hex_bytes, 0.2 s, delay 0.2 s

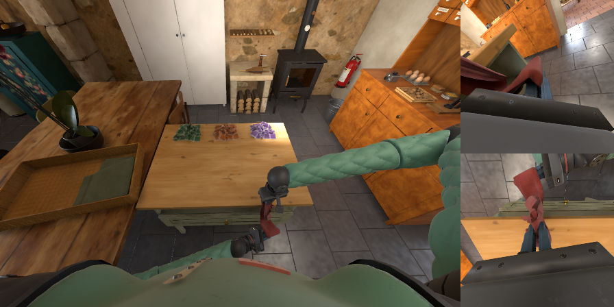R 177 702 294, 0 100 0, -97 0 -24, 7. L 219 906 210, 91 22 36, 13 67 -73, 4. Base. Head 0 50. Camera 1608, 0 77 64, 100 0 0

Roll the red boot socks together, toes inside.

7FC8057FE800800800F5090073C79884B855800FFF800800800800800
